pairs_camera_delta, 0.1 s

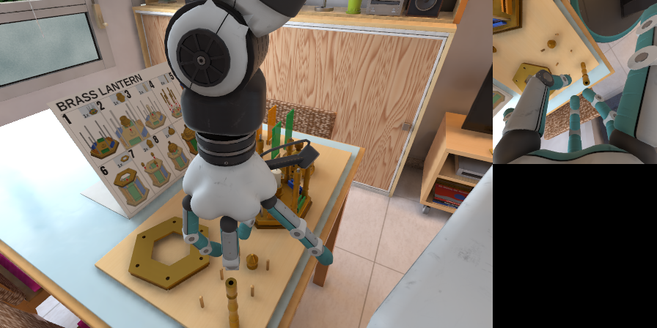R -17 106 377, 2 81 59, -57 49 -66, 28, tips 0 -22 147, 113 -37 129, 13 18 147, -13 18 147, -113 -36 129. Camera 488, -1 -82 -58

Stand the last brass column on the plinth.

position x=-2 y=+30 z=-14 rotation rx=-1.1 ry=-2.4 rz=-1.8 grip=+1 thumb thumb_x=+0 thumb_y=+0 thumb_z=+0 index index_x=-1 index_y=+0 index_z=+0 middle middle_x=+1 middle_y=+1 middle_z=+0 ring ring_x=+0 ring_y=+0 ring_z=+0 little little_x=+0 little_y=+0 little_z=+0
